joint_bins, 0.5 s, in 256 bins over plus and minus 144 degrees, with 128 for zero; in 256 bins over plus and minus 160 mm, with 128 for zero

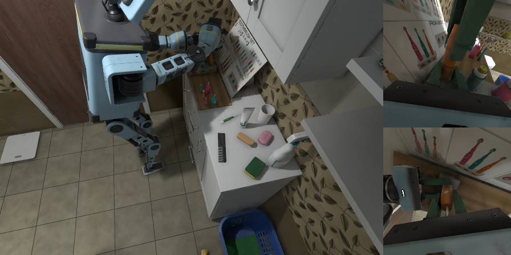R joints 95 -12 -71 39 -115 93 27, 581 58 115, 2 0 -100, 37 -93 1, 27. L joints 56 13 -23 56 -79 74 -87, 581 59 60, 7 -97 -21, -100 -7 -1, 27. Torso joints 473. Base. Camera 11 -904 974, 23 50 -84, 92 -39 1

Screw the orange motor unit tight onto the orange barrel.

126 128 132 129 124 129 184 53 128 128 128 128 128 128 128 0 128 128 128 128
